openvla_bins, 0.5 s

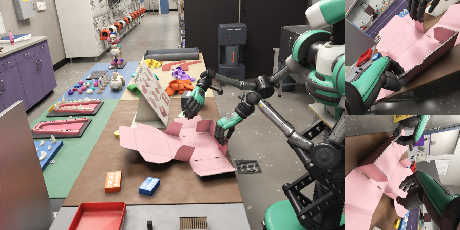R 75 -1 1408, -61 75 25, 10 38 -92, 23, tips 15 28 124, 21 66 126, 4 66 125, -13 67 122, -28 68 109. L 219 108 1270, 0 91 41, 100 -3 7, 3, tips 16 -40 123, 20 -60 123, 4 -56 125, -12 -57 122, -27 -59 109. Base. Camera 1476, -5 -91 -40

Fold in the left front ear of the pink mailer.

100 153 139 127 123 140 65 128 128 128 128 128 128 128 128 128 128 128 128 128 128 128 128 128 128 128 128 128 0 127 127 127 128 128 128 128 128 128 128 129 128 128 129 128 128 128 128
